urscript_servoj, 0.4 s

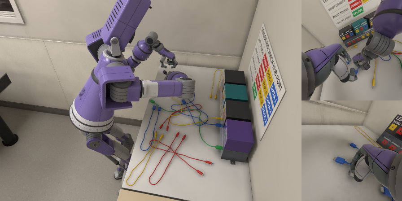R joints 102 9 -117 93 -148 54 -65, 488 113 -3, -2 26 -97, 100 8 0, 0, tips 18 40 105, 19 53 106, 6 45 65, -10 41 59. L joints 41 25 0 133 49 -104 10, 421 153 169, -2 -17 -98, -89 45 -6, 14, tips 17 -26 107, 17 -68 108, 6 -43 74, -10 -40 66. Torso joints 466. Base. Camera -40 -968 1041, 20 69 -69, 95 -31 -3
servoj([1.7778, 0.1512, -2.0338, 1.6226, -2.5902, 0.9507, -1.1397]) # right
rq_move(255) # right
set_thumb([0.018, 0.040, 0.105]) # right
set_index([0.019, 0.053, 0.106]) # right
set_middle([0.006, 0.045, 0.065]) # right
set_ring([-0.010, 0.041, 0.059]) # right
servoj([0.7147, 0.4280, -0.0078, 2.3296, 0.8602, -1.8223, 0.1763]) # left
rq_move(217) # left
set_thumb([0.017, -0.026, 0.107]) # left
set_index([0.017, -0.068, 0.108]) # left
set_middle([0.006, -0.043, 0.074]) # left
set_ring([-0.010, -0.040, 0.066]) # left
set_torso([0.466])
set_base([0.000, 0.000, 0.0000])

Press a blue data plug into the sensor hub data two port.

servoj([1.7853, 0.1539, -2.0312, 1.6308, -2.5836, 0.9545, -1.1421]) # right
rq_move(213) # right
set_thumb([0.018, 0.026, 0.106]) # right
set_index([0.017, 0.069, 0.107]) # right
set_middle([0.007, 0.043, 0.074]) # right
set_ring([-0.010, 0.040, 0.066]) # right
rq_move(218) # left
set_thumb([0.017, -0.026, 0.106]) # left
set_middle([0.006, -0.044, 0.074]) # left
set_ring([-0.010, -0.040, 0.065]) # left
set_base([0.000, 0.000, -0.0001])
